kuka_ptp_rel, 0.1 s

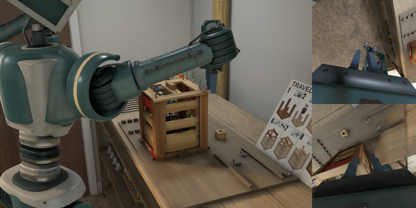R joints 116 49 -111 87 107 -90 79, 506 -292 271, 0 0 -100, -69 -72 0, 39. L joints 127 85 -98 119 109 -113 56, 316 380 328, -1 -1 -100, 30 -95 0, 22. Torso joints 469. Base. Camera -556 -861 638, 75 58 -33, 60 -80 -4

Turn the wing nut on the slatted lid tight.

R: PTP_REL {A1 0.38, A2 0.90, A3 0.21, A4 2.35, A5 -0.02, A6 -0.05, A7 1.28}
R: GRIP(38.8)
L: PTP_REL {A1 -0.02, A2 0.06, A3 -0.02, A4 -0.04, A5 -0.05, A6 0.01, A7 -0.10}
